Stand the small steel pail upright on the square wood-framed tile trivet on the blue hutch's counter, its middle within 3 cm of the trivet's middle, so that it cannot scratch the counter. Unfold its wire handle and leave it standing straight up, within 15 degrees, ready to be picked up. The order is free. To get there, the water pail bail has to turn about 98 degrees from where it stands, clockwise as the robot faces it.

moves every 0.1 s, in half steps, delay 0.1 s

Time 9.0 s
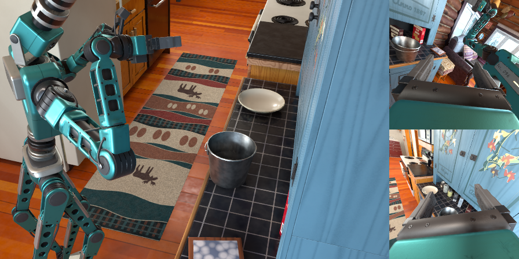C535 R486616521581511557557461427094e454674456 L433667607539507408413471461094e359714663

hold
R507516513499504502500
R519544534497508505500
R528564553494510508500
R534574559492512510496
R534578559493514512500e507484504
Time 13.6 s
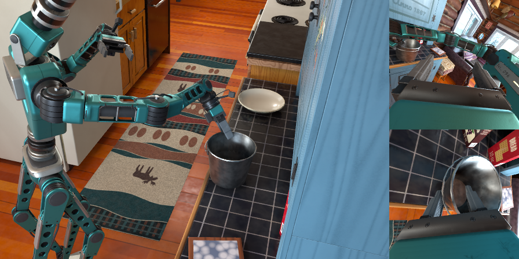C535 R542729565551575457507447416054e473678528 L433667607539507408413471461094e359714663

R501448496504500501461
R502446493509500502500
R501448487515500502500
R502454477521500501500
R503462466525500502500
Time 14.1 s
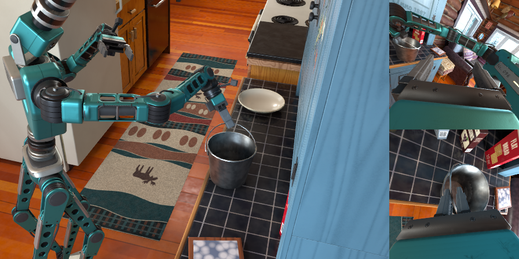C535 R542715563550579465508455411013e476672521 L433667607539507408413471461094e359714663

R504470460530500503500
R504476460532500504500
R504484460534500503500
R504490460534500503487
R503492464530500504500
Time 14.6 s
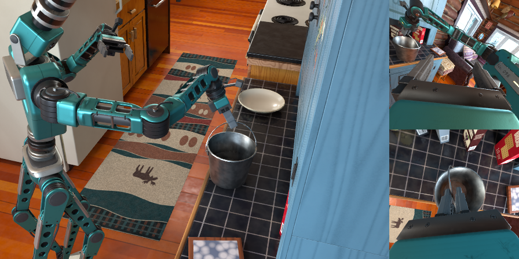C535 R543708552549587489509483402013e476670499 L433667607539507408413471461094e359714663

R503496470524500504500
R503496481517500502500
hold
R501494498502500499500
R500488500
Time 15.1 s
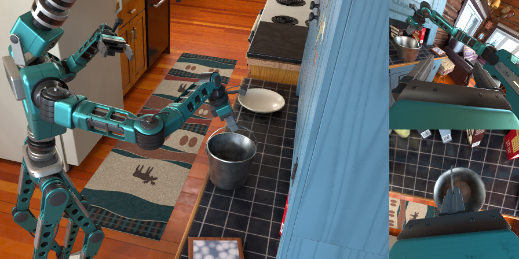C535 R544707546547588504509500400004e473672487 L433667606539507408413471461094e359714663

R499474498
R499460496
R497454490
R496458485
R496472486
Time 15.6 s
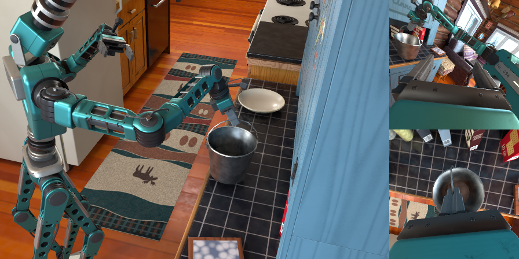C535 R543699545547588504509500400004e473669487 L433667607539507408413471461094e359714663

R498488494
R499496498
hold
hold
R496498485500502500500
R494496460500504500500
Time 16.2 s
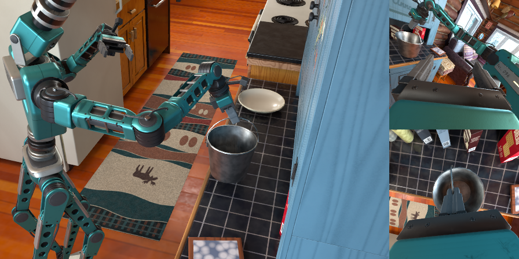C535 R543697543547588504509500400004e473668486 L433667607539507408413471461094e359714663

R489494435502504499500
R485492419500506500500
R484494407500508500500
R481496397500510500500
R482494391500512500500
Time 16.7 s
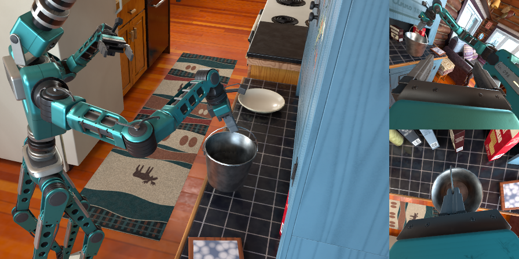C535 R540696525547588502504500400004e467668472 L433667607539507408413471461094e359714663

R481494389500512500500
R481496389500512500500
R479496390500512500500
R480496392498514501500
R481498389498516501500
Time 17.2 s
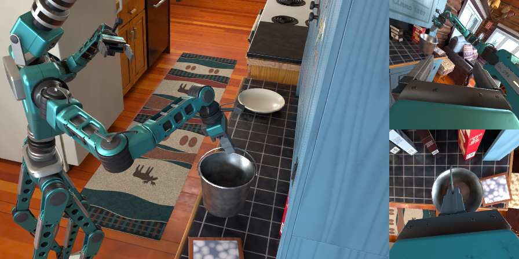C535 R535695495547588497493501400004e452666453 L433667607539507408413471461094e359714663

R481500389500516500500
R481500389500514500500
R480502394500514500500
R481504397500516500500
R482506408500516500500
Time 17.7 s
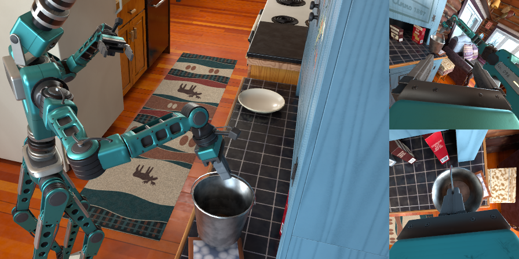C535 R530696465546588490479500402004e437662443 L433667606539507408413471461094e359714663

R485508421498514501500
R489512441498512501500e481502491
R493514456500510500500
R495514472500506500500
R495514489
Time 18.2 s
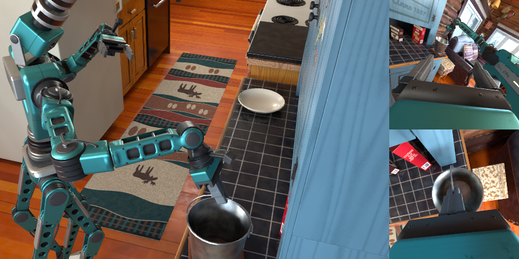C535 R526699445545588484467500406004e430661439 L433667606539507408413471461094e359714663

R498510499
R501508502
R501506502
hold
hold
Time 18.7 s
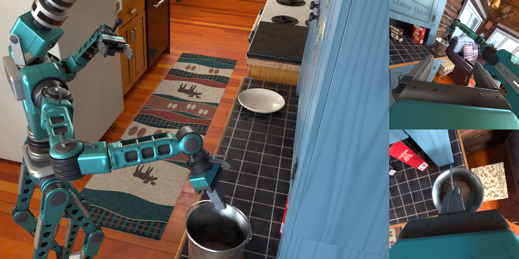C535 R526701444545588484466500406004e429660439 L433667607539507408413471461094e359714663

R500504500501500502540
R500506500501500502540
R498504501501500502540
R496494501500500500540
R492484502499500498535
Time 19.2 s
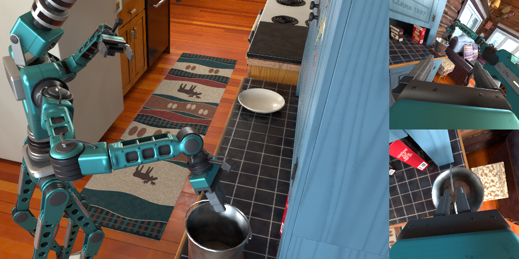C535 R526702444544588484466500406022e429660439 L433667607539507408413471461094e359714663

R483462505499500496500
R472440510498500492500
R466422513495500483500
R464412514491500473500
R468420511491500473500e453500487
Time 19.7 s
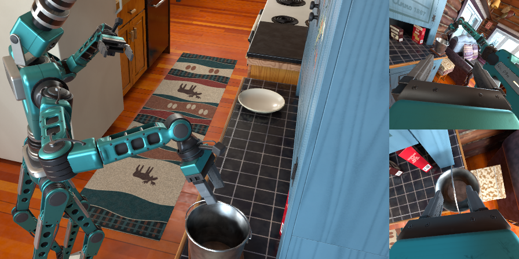C535 R520690446551584482466500406057e423659437 L433667607539507408413471461094e359714663

R473438509492500479500
R487466506
R496490501499500498500
hold
hold
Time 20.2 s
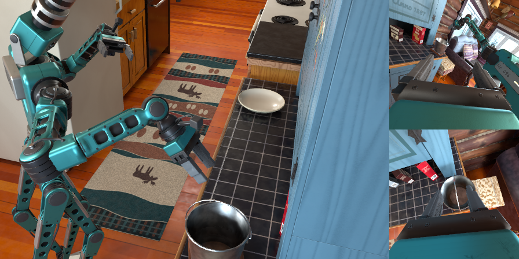C535 R514676448563575477466500406057e415658435 L433667607539507408413471461094e359714663

hold
hold
hold
hold
hold
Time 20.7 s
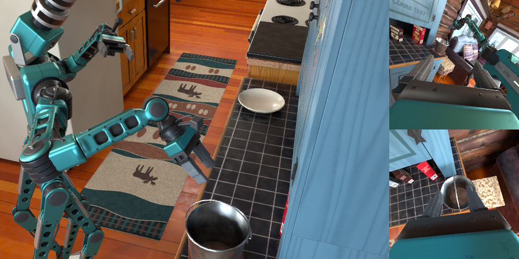C535 R514676447563575478466501406057e415658435 L433667607539507408413471461094e359714663

hold
hold
hold
hold
hold
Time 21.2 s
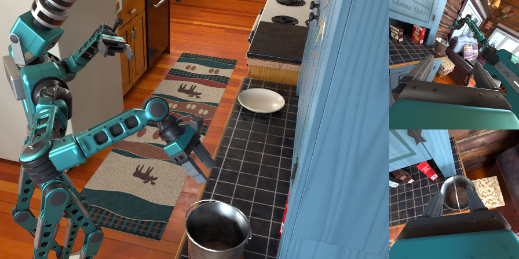C535 R514676447563575478466501406057e415658435 L433667607539507408413471461094e359714663

done
